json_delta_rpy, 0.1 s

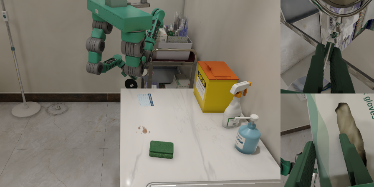R 456 244 1007, 29 61 -74, 90 -43 0, 39. L 303 246 587, 50 -55 -67, 45 -50 74, 11. Base. Camera -696 -1526 1647, 44 74 -51, 87 -49 4

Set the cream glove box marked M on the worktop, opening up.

{"right": {"grip": 0.32}, "left": {"grip": 0.00}}
